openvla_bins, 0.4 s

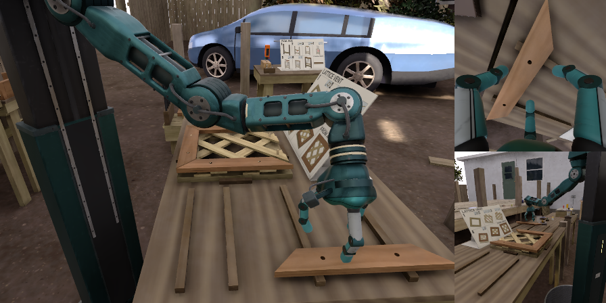R 211 162 554, 1 89 45, -4 -45 89, 86, tips 0 -51 153, 45 26 152, -44 26 153. Base. Camera 1321, -1 -90 -45

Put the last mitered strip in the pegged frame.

128 129 128 129 129 129 150 128 128 128 128 128 128 128 128 128 128 128 128
